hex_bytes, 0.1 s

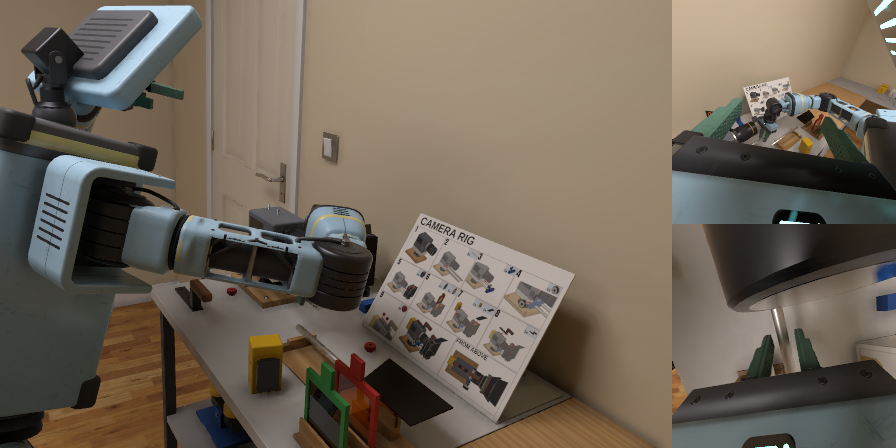R -29 536 1173, -15 96 25, 84 0 53, 30. L -352 108 1179, 96 15 -24, -25 9 -96, 110. Base. Camera 1474, 2 29 96, 100 -6 0

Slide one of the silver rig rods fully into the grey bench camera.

7107FE7A8800800800BA8800800800800800800000800800800
